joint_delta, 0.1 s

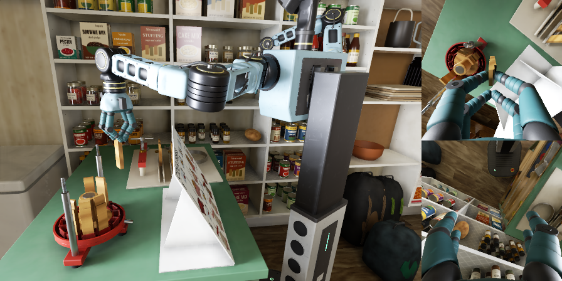R joints -20 147 35 122 -42 66 139, 376 -166 358, 0 0 -100, 0 100 0, 112, tips 19 -66 131, 19 66 131, -19 66 131, -19 -66 131. L joints 102 122 -91 102 -94 100 -102, 224 613 273, 0 -1 -100, 15 -99 1, 3, tips 19 9 130, 19 -10 130, -19 -5 128, -19 5 128. Torso joints 878. Base. Camera -519 825 507, 76 -57 -31, -59 -81 3

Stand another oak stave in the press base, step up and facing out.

R499500500500500500500500 L465523539433500501453497t500489495i500519491m500513493r500487493 B500500500
